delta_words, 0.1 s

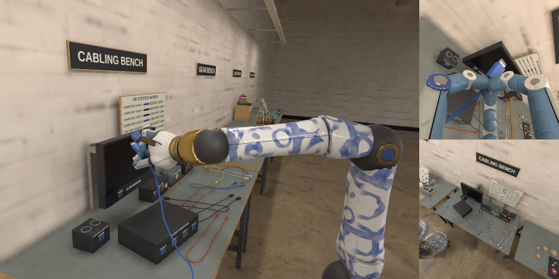R -170 209 653, -72 28 63, 45 -50 74, 0, tips 0 -8 134, 4 3 132, -8 7 135. Base. Camera 702, 1 24 97, 100 -6 0

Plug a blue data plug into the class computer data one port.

R right 32 down 41 away 3 tipnear 2 tipright 3 open 27t500523478i474485470m529482465 B500500500
